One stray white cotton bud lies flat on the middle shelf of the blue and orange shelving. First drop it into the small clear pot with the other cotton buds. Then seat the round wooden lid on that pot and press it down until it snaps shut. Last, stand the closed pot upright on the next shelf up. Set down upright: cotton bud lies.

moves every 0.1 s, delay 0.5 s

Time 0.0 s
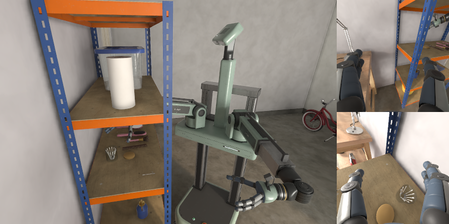C522 R425629479457550424410478536126t500425646i512574647m488574647e473603535 L563635384401507509509503600126t500575645i512426647m488426647e623629404

R500499500 L500499500
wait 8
R500500500t500501500i500499500m500499500
R503504497501502497500t500512500i500488500m500488500
R506508494503505494500
R511513490505508490500t500511499i500489499m500489499
R515517487507510487500t500507499i500490499m500490499
R519520485507512485500t500506500i500489500m500489500
R521522484508514483500t500506500i500488500m500488500
R522523485508515483500t500506500i500488499m500488499
R523523485509516483500t500507500i500488495m500488495
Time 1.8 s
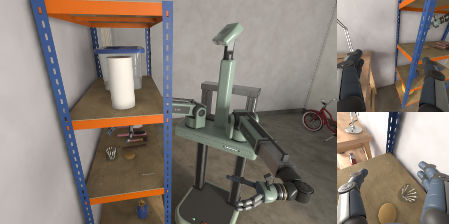C522 R426630478457553426410480538109t500436646i512563647m488563647e474604534 L563635384401507508509503600126t500575645i512426647m488426647e623629404

R524522486509516483500t500508500i500488489m500488489
R524522486509517483500t500509500i500487486m500487486
R525521486509517483500t500509496i500489489m500489489
R525520486509517484500t500509492i500490494m500490494
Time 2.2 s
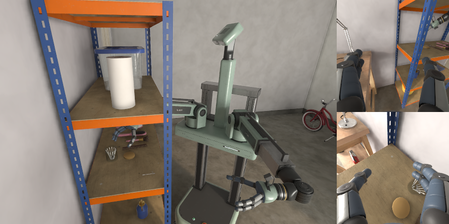C522 R432637474458565437413491549089t500444646i512550647m488550647e478603526 L563635384401507508509503600126t500575645i512426647m488426647e623629404

R525519487509517484500t500509489i500490498m500490498
R525518487509517484500t500512487i500487499m500487499
R525518487510518484500t500511491i500494500m500494500
R525517487510518484500t500509495i500495500m500495500
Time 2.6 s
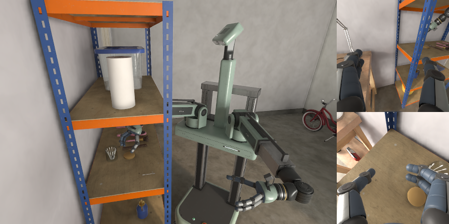C522 R439645470461578451422501563063t500453646i512533635m488533634e482602517 L563635384401507508509503600126t500575645i512426647m488426647e623629404

R526517487510517484500t500506499i500497500m500497500
R526517487510517484500t500505500
R526518486510517484500t500508500
R526518486510517484500i500499500m500499500
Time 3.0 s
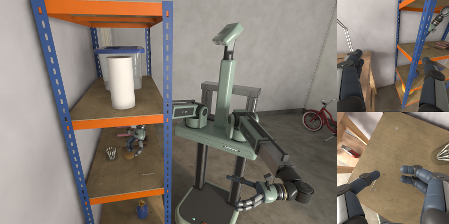C522 R447651466468588466436506576037t500467632i512520631m488520631e484602506 L563635384401507508509503600126t500575645i512426647m488426647e623629404

R525519487509517485500t500506500
R525521487509516486500t500500499
R522525489508514488500t500502498i500497498m500497498
R518528491507511489500t500502500i500499500m500499500
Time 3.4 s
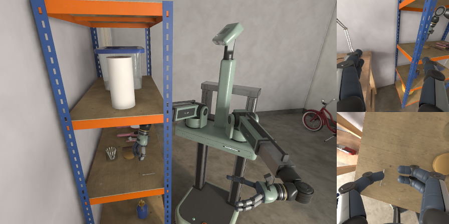C522 R456657463478596481453507588025t500475630i512517631m488517631e485603494 L563635384401507508509503600126t500575645i512426647m488426647e623629404

R513528494505508492500t500504499i500497499m500497499
R508525496t500506497i500496498m500496498
R504517498t500500501i500501501m500501501
hold
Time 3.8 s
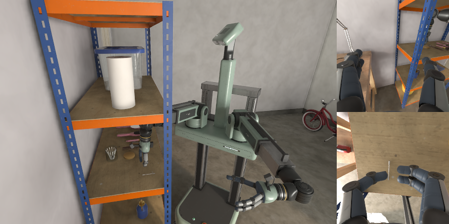C522 R464664459491599494470503595019t500480629i512516631m488516631e484606484 L563635384401507508509503600126t500575645i512426647m488426647e623629404

hold
R500501500
Ri500501500m500501500
hold
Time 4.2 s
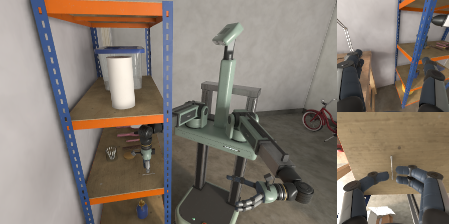C522 R468672457499600500479500598010t500485627i512513629m488513629e483612478 L563635384401507508509503600126t500575645i512426647m488426647e623629404

R500500501
R500502501
R501504500500501499500
R501506500
R501506500
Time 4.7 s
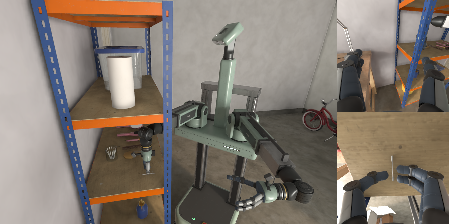C522 R469674457500600500479500598016t500483630i512516631m488516631e483614477 L563635384401507509509503600126t500575645i512426647m488426647e623629404

R501506500
R501506500
R500507500
R500507500
R500507500
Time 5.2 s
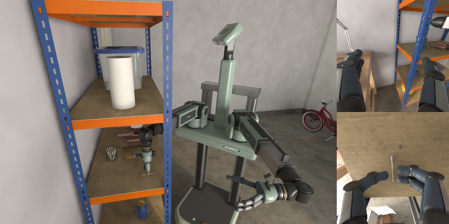C522 R469675457500600500480500598016t500483630i512516631m488516631e483615477 L563635384401507509509503600126t500575645i512426647m488426647e623629404

R500507500
R500507500
R500507500
R500507500
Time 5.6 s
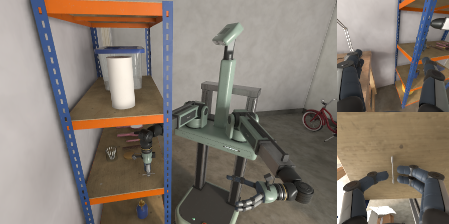C522 R469677457500600500480500598016t500483630i512516631m488516631e483617477 L563635384401507509509503600126t500575645i512426647m488426647e623629404

R500507501
R500499500
hold
hold
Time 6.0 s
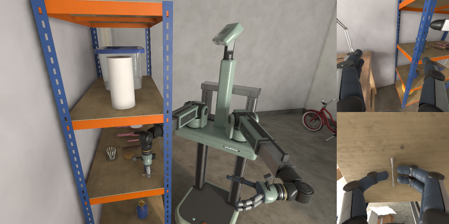C522 R469680457500600500480500598016t500483630i512516631m488516631e483619477 L563635384401507509509503600126t500575645i512426647m488426647e623629404

hold
hold
hold
Rt500504500i500496500m500496500
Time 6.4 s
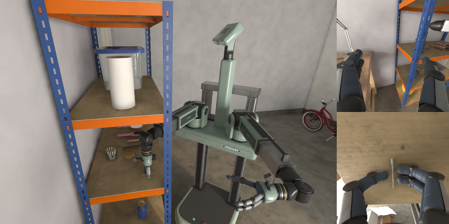C522 R469681457500600500480500598016t500483629i512516630m488516630e483620477 L563635384401507508509503600126t500575645i512426647m488426647e623629404

Rt500505500i500495500m500495500
R499500501t500505500i500495500m500495500
Rt500504500i500495500m500495500
Rt500503500i500495500m500495500
Rt500503500i500495500m500495500
Rt500504500i500495500m500495500
R500499500t500504500
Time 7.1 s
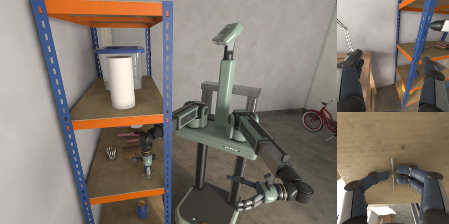C522 R469681457500600500480500598011t500485630i512514631m488514631e484620477 L563635384401507509509503600126t500575645i512426647m488426647e623629404

Rt500500499i500499499m500499499
R500500500t500502497i500498498m500498498
hold
Rt500504498i500497499m500497499
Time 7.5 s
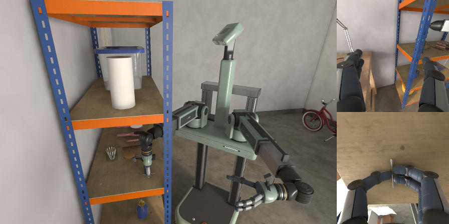C522 R469681457500600500480500598001t500490630i512508631m488508631e483620477 L563635384401507509509503600126t500575645i512426647m488426647e623629404

hold
hold
R500495500
R498489501500500501500
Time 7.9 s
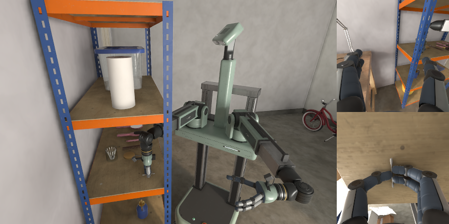C522 R469681457500600500480500598000t500490629i512507631m488507631e483620477 L563635384401507509509503600126t500575645i512426647m488426647e623629404

R495481504498499502500
R490475507497498504500
R483472512495496507500
R476471516493494510500
R469472521491493513500
R464473524489492515500
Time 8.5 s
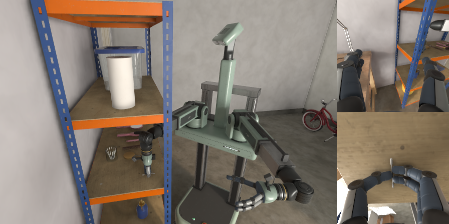C522 R469680457500600500480500598000t500490630i512506631m488506631e483619477 L563635384401507509509503600126t500575645i512426647m488426647e623629404

R461475526489491517500
R460476526488490518500
R460477525488490519500
R460478525488490519500
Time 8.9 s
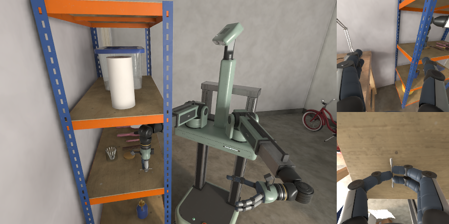C522 R464672460494600495476503597000t500490630i512506631m488506631e483613482 L563635384401507509509503600126t500575645i512426647m488426647e623629404

R460478524489490519500
R460479523489491519500
R461480522489491519500
R461480522489491520500
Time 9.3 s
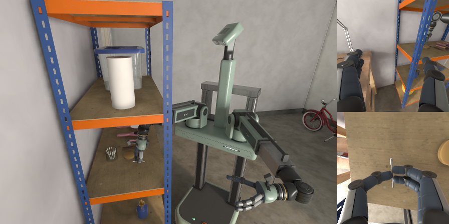C522 R452664466479596482466510594000t500490630i512506631m488506631e482608496 L563635384401507509509503600126t500575645i512426647m488426647e623629404

R462481521489491520500
R462482521490492521500
R463484520490492521500
R463487519490492521500
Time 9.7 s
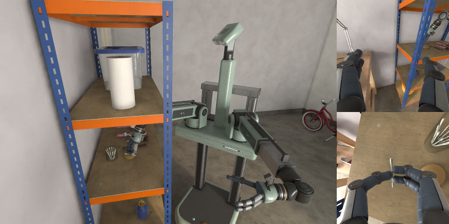C522 R439657473464587467454514588000t500490630i512506631m488506631e480607510 L563635384401507509509503600126t500575645i512426647m488426647e623629404

R464490518490493520500
R466493517491494520500
R469496516492495518500
R472498515493495517500
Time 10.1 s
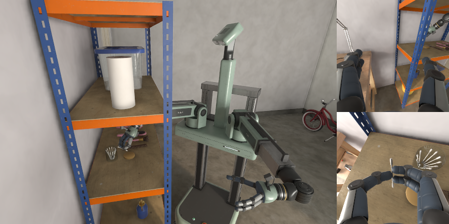C522 R427651479451573453442514581000t500490630i512506631m488506631e478609521 L563635384401507509509503600126t500575645i512426647m488426647e623629404

R476500513494496515500
R479502511494497513500
R483505509495498510500
R487507507497498508500
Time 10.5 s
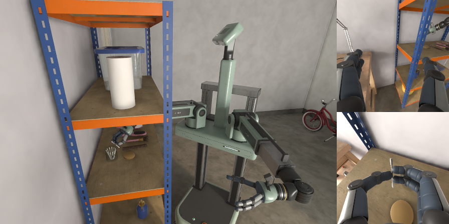C522 R415647484442556441433509574000t500490630i512506631m488506631e474615531 L563635384401507509509503600126t500575645i512426647m488426647e623629404

R492506504498499505500
hold
hold
hold
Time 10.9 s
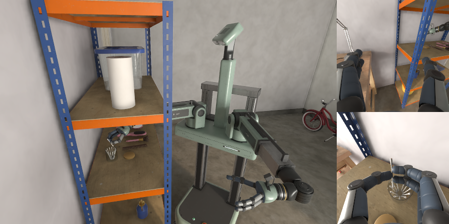C522 R407647488437541434429503570000t500490630i512506631m488506631e469621537 L563635384401507509509503600126t500575645i512426647m488426647e623629404

R500500500
hold
R500500500
R500504500
